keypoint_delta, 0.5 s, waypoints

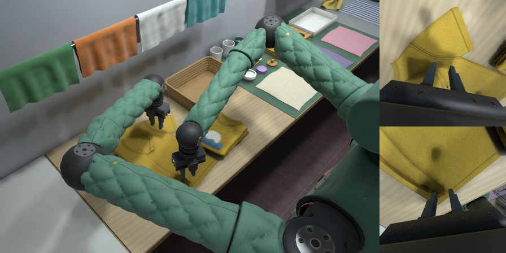R 10 971 710, -1 100 0, 92 1 40, 29. L -122 970 964, 1 100 0, 89 -1 -46, 30. Base. Camera 1027, 1 71 70, 100 -2 0

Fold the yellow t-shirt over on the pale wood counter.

R497501499508499482496499516 L500500500
